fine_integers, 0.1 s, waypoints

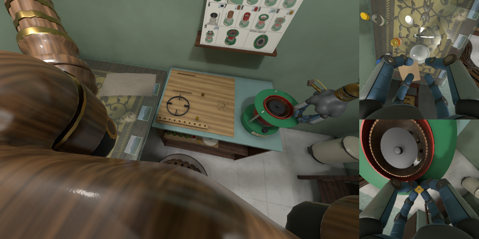R 592 -468 989, 0 0 -100, 1 -100 0, 18, tips 0 -19 178, 19 -1 177, 1 18 178, -18 1 178. L -8 730 1212, 0 1 -100, 93 -37 0, 50, tips 0 35 179, 35 0 178, 0 -34 179, -35 0 179. Base. Camera 91 22 1558, 39 16 -91, 37 -93 0
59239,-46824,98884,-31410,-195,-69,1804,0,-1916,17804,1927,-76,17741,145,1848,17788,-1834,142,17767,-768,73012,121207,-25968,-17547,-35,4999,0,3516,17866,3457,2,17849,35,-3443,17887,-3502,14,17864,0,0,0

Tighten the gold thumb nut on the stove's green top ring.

59257,-46836,98890,-31246,3239,-46,364,0,409,16297,-1230,4,15598,-106,-1396,15547,1361,-471,15469,-816,73145,121093,-25981,-17557,-31,5015,0,3523,17868,3486,2,17860,28,-3460,17896,-3436,57,17907,-15,-5,-6
